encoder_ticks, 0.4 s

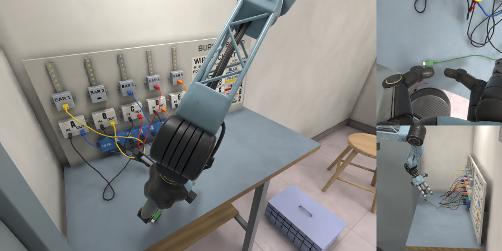R joints 0 89 47 119 39 -64 12, 499 378 72, 42 14 -90, 60 -78 15, 20, tips 0 -23 158, 30 125 157, 0 21 160, -30 125 156. Torso joints 773. Camera 146 393 505, 83 -22 -51, -27 -96 -3
2053,3058,2582,3402,2490,1323,2181,20,0,-23,158,30,125,157,0,21,160,-30,125,156,773

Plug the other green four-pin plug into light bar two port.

2107,3039,2504,3433,2229,1477,2079,21,0,-23,158,30,124,157,0,21,160,-30,125,156,774
